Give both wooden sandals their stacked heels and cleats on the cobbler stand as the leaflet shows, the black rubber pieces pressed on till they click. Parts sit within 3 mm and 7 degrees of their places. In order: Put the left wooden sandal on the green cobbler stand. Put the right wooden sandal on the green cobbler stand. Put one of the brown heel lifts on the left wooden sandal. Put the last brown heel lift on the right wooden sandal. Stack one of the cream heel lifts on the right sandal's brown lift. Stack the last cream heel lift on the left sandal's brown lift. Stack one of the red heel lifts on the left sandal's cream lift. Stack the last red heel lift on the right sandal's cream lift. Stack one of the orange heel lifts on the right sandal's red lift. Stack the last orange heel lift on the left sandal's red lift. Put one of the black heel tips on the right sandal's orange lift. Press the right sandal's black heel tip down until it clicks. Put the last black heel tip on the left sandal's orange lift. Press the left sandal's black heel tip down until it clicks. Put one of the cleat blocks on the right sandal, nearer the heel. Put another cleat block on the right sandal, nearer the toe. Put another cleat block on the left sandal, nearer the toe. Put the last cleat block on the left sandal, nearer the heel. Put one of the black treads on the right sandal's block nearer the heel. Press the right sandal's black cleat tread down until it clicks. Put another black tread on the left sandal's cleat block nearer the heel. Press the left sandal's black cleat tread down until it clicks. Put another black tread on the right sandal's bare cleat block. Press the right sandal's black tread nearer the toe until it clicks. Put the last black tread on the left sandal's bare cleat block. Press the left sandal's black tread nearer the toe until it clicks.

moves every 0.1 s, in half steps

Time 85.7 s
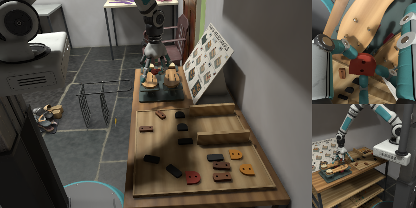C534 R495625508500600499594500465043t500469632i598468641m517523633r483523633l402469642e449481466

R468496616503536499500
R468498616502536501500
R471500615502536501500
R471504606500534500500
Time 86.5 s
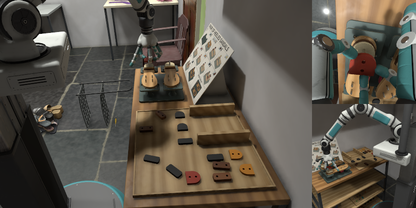C534 R486628546500600499572500430043t500469632i598468641m517523633r483523633l402469642e442495486

hold
hold
hold
hold
R500504496
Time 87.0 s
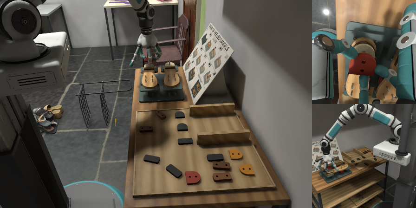C534 R486628547500600500572500431043t500469632i598468641m517523633r483523633l402469642e442495486

R499510495
R499514495
R499512497m499497499
hold
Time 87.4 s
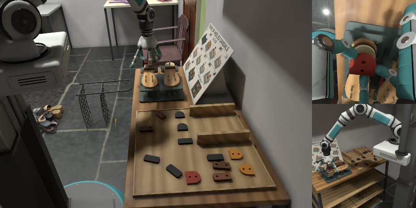C534 R486631546500600500572500431043t500469632i598468641m517523633r483523633l402469642e443497487

R498500499
hold
hold
R499506497
R499516497
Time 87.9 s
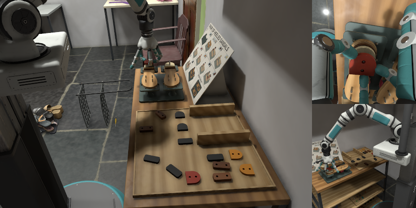C534 R486632546500600500572500431043t500469632i598468641m518522633r483523633l402469642e443498487

R499518497
R498514496
hold
hold
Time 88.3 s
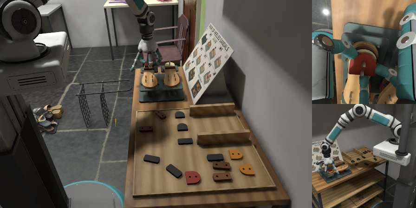C534 R486635546500600500572500431043t500469632i598468641m518522632r483523632l402469642e444500488

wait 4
Rt500502500i502499499m499499500r500499500l498499498
Rt500500499i501500500m500499500r500499500l499500500
Rt500499500m500501500r500501500
Rm501501500r499501500
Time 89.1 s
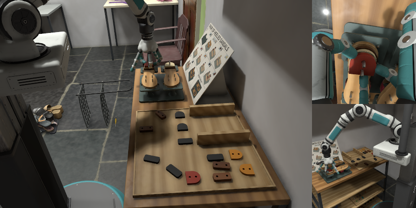C534 R486635546500600500572500431044t500468632i598468641m518522633r483523633l403469642e444500488

Rt500500501r499502500
Rt500499502i502499499m501502500r499502500
Rt500495506m503504502r498504503
Rt500497504r498502502
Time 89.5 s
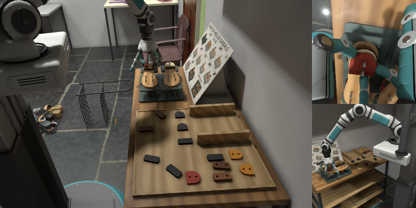C534 R486635546500600500572500431048t500466635i598468641m519524633r481526633l402469641e444500488

Rt500500501i503499498m503504503r498502502l498499499
Rt500502498i508497494m501502503r499501502l492497494
Rt500501499i510497492m500501502l489496492
Ri509497493l492497493
